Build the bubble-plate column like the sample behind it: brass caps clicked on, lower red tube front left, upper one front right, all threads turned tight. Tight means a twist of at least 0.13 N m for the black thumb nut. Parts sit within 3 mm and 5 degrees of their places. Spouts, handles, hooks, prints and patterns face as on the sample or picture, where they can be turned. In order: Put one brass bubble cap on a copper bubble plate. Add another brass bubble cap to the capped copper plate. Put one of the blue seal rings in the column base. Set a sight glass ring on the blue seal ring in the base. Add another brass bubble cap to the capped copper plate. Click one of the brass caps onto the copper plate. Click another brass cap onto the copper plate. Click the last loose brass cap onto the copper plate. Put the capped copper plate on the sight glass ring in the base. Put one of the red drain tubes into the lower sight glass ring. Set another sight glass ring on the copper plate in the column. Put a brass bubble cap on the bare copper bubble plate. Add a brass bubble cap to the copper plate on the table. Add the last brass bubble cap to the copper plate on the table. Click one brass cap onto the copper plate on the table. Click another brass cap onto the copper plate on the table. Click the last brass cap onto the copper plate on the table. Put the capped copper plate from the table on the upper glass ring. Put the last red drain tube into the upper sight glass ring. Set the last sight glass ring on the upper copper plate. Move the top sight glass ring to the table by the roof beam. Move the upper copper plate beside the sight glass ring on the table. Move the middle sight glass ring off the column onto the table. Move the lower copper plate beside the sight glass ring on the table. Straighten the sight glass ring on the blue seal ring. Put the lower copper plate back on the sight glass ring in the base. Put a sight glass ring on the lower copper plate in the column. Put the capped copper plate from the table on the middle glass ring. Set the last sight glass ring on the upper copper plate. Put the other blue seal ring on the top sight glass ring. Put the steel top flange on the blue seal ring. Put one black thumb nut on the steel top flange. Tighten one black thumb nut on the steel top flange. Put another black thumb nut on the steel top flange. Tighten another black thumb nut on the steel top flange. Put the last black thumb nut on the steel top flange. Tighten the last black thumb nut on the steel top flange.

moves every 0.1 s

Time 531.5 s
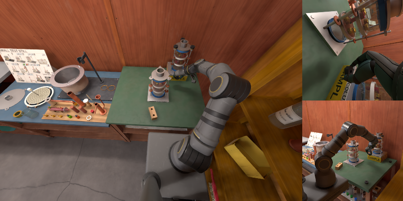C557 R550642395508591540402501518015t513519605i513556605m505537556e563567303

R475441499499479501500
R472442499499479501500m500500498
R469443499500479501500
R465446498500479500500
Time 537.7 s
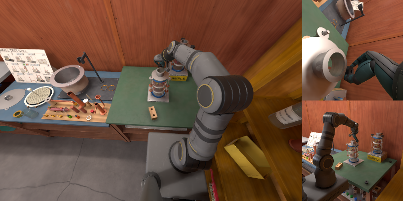C557 R515611389521591536416498554015t512520604i512556605m505538552e543551285

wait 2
Rt501510498i501490497
Rt500503499i500497499
Rt500499500i500501500
Rt500499500i500501500
Rt500498500i500502500
Rt500498500i500502500
Rt500494500i500506500m500500501
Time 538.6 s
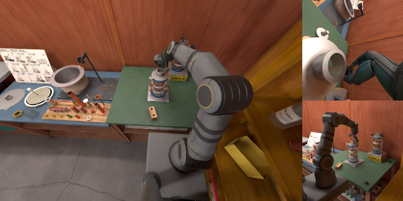C557 R515611389522591536416498555019t512517604i512559605m505538553e542551285

Rt500490500i500511500m500499505
Ri500511500
Rm500500505
Rm500500505
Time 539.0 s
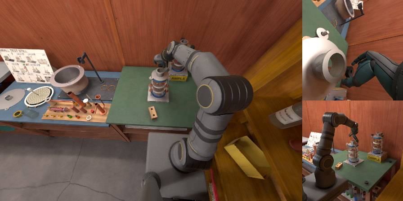C557 R515611389522591536416498555033t512508604i512570605m505537557e542551285

Rt501499500m500500505
hold
hold
hold
R502499500495500503500
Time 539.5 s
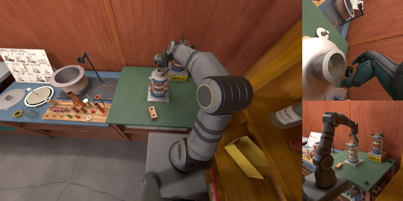C557 R515611389522591536416498555034t513507604i512571605m505537562e542551285

R503499501490500506500
R504498502485500509500
R505498502483500510500
R505498502482500511500
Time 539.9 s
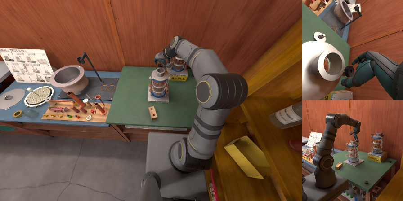C557 R515611389515596525416499555034t513507604i512571605m505537562e544554290

R504498502483500510500
R503499502485500509500
R503499501488500507500
R503500501492500505500
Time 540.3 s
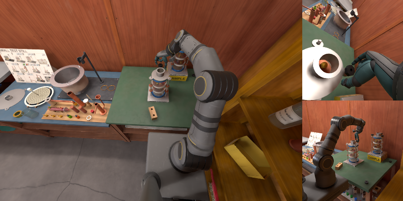C557 R516611389503600505416500555034t513507604i512571605m505537562e546559298

hold
hold
R500499500
hold
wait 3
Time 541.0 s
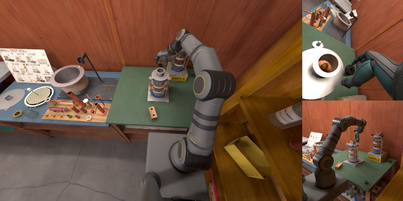C557 R516611389500600500416500555034t513507604i512571605m505537562e546560300

hold
R503500498
R507500497
R515500500501499500500
R521500504500498500500
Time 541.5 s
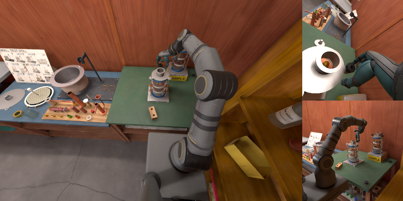C557 R519611389500600501416500554035t513507604i512572605m505537562e547559299

R525500501500497500500
R525500494500497500500i501498500
R518500483500497500500i501496500
R507500477500497500500i502494501
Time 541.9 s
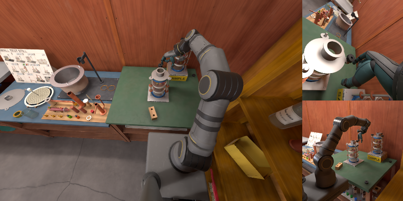C557 R527611387500600501415500552036t513507604i510573605m505537562e550559298

R492500477499496500500i503494501
R480500483499496500500
R477500497499496500500i502501500
R479500508500497500500
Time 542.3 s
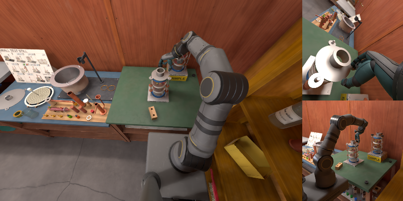C557 R521611382500600500412500548032t513507604i514566605m505537562e548556294

R487501518500497500500i501505500
R496501523500497500500i500506500
R509500522500497500500i499506500
R518500517
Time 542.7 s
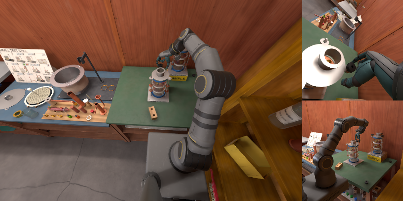C557 R520611389500600500410500544036t513507604i515575605m505537562e548561301

R524500505501498500500
R524500495500498500500i499497500
R517500484500497500500i499494500
R508500476500497500500i500491501
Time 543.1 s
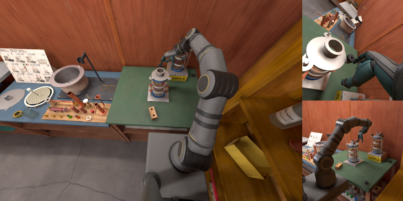C557 R527611389500600500410500543038t513507604i510578604m505537562e551562301

R493499476500496500500i502491501
R480500481499495500500i503495500
R476500496499496500500i502499500
R478501508500497500500i502503500
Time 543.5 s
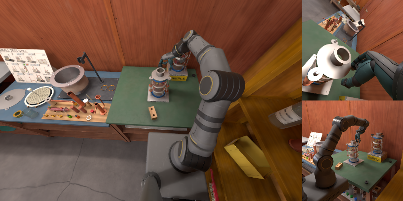C557 R523611383500600500408500539031t513507604i513565605m505537562e550559298

R486501518500497500500i501506500
R496501523500497500500i500507500
R509501523500497500500i499507500
R518501517i499503500
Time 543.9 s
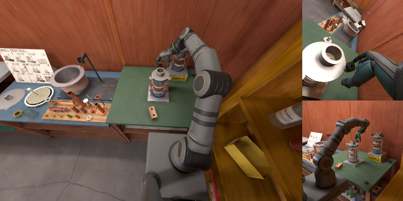C557 R520611390500600500406500535036t513507604i515575605m505537562e549565305

R523500505500498500500i498500500
R524500495500498500500i498496501
R518500484500497500500i498493501
R508500476500497500500i501490501
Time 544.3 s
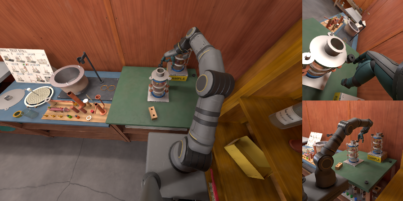C557 R528612389500600501406500533037t513507604i510575605m505537562e552566305

R493500475i503491501
R480500481i503496500
R476500496i502500500
R478500508i501503500
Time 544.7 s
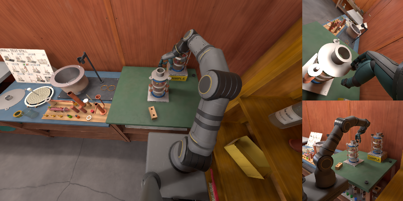C557 R522612384500600500405500531031t513507604i514565605m505537562e551561300

R486500517i500506500
R496500522i499507500
R509501522i498506500
R518501516i498502500
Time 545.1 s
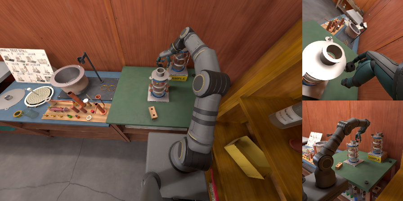C557 R520612389500600500405500531036t513507604i514574605m505537562e550566306

R524500505i498499500
R524500495i499496500
R518499484i500493501
R510499477i501487501
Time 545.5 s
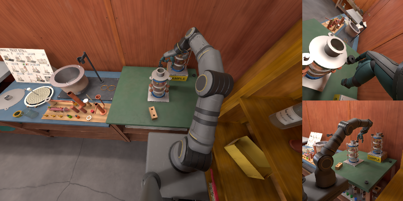C557 R526612389500600501405500532043t513507604i509589602m505537562e552566305

R498499475i504480503
R487499477i505472504
R480499485i506466505
R482502500i506462503
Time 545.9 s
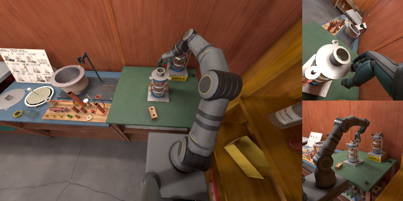C557 R521611384499600501405499532035t513507604i513572605m505537562e551560300

R486505520i503472499
R489502526
R495502523i499497499
R502502517i498500500
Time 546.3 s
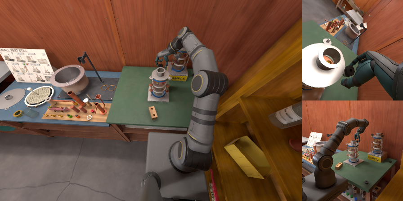C557 R517612391500600500405500531029t513507604i515560605m505537562e549567307

Ri498500500
Ri498502500
Ri498503500
Ri498504500
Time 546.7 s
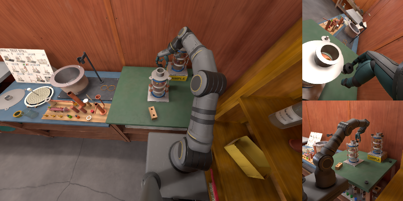C557 R517612391500600500405500531030t513507604i513563605m505537562e548568308

Ri499505500
Ri500507500
hold
hold
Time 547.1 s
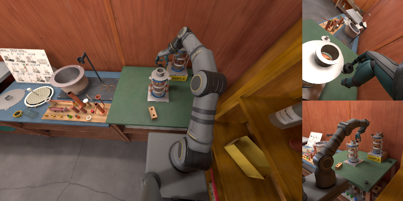C557 R517612391500600500405500531034t513507604i513570605m505537562e548568308

Ri500502500
hold
R503500498
R507500497
R515499499
R521499503
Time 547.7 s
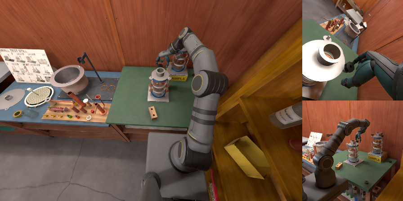C557 R519612390500600500405500531035t513507604i513571605m505537562e549567307

R525499500
R524500494
R518500483i501493501
R510500476i502487501
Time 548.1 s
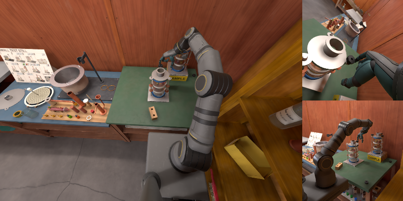C557 R526612390500600501405499531042t513507604i509586603m505537562e552566305

R498499471i504480503
R486499470i506472504
R476499479i507465505
R478500500i506461503
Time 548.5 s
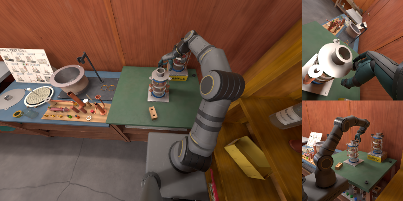C557 R523612381500600501406500533035t513507604i514572605m505537562e551559297

R481502524i501488500
R490501532i499507500
R497500524i498514501
Ri498512500
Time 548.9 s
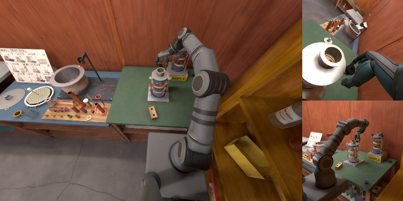C557 R517612389500600500405500531031t513507604i515565605m505537562e549567308

Ri498507500
R501499500i499502500
Ri499499500
Ri500498500
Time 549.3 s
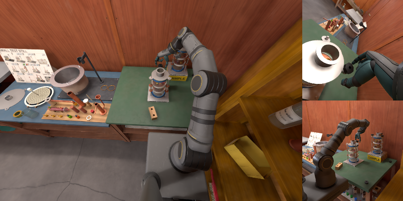C557 R517612391500600500405500531035t513507604i513573605m505537562e549568308

R500499500t500504500i500497500
R497499497t500505500i500495500
R494499496t500505500i500495500
R494500496t500504500i500495500
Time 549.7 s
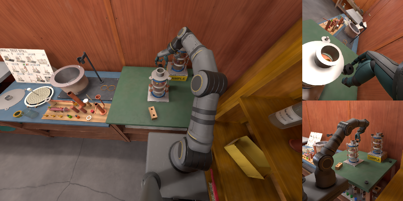C557 R516612390500600500405500531029t513511604i513568605m505537562e548567307

Rt500504500i500495500
Rt500504500i500495500
Rt499504500i500495500
Rt499504500i500495500
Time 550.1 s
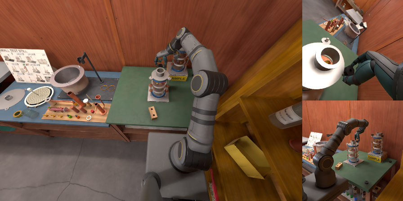C557 R515612390500600500405500531022t513515604i513563605m505537562e548567307

Rt500504500i500495500
Rt500504500i500495500
Rt500499500i500495500
Rt500504499i500495499
Rt501512498i502489497m500500498
Rt502519495i503483494m500500497
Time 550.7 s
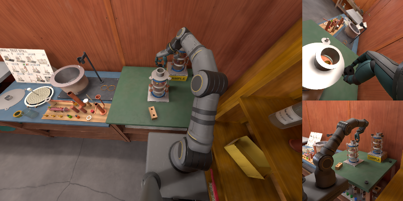C557 R515612390500600500405500531017t512518604i513558605m505537562e548567307

R501499500500501500500t502519495i503482494
R501499500500509500500t502520495i502481494m500500497
R501499500500519500500
R501499499500526500500i502482494m500500497
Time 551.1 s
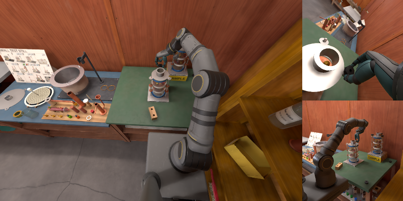C557 R515612390500600500408500540015t513519604i513557605m506537558e548564304

R501499499500528500500
R500499500500529500500
R500499500500529500500m500500498
R500499500500529500500
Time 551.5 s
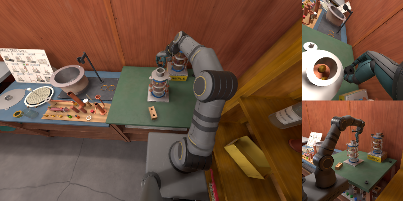C557 R515612390500600500428500569015t513520604i512557605m506537556e545558297

R500499499500528500500
R500499499501528500500m500500498
R500499499501528500500
R500499500500528500500
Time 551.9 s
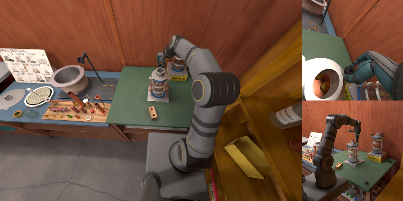C557 R515612390500600500455500589015t512520604i512557605m506537554e541554291

R500499500500528500500
R500499500500529500500
R500498500500529500500
R501499500500529500500
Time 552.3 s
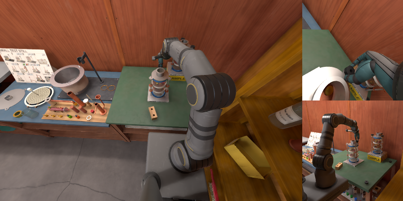C557 R515612390500600500488500599015t511520604i513557605m506537553e536553288

R501499500500529500500
R502499499500529500500
R501499499500527500500
R501499500500519499500
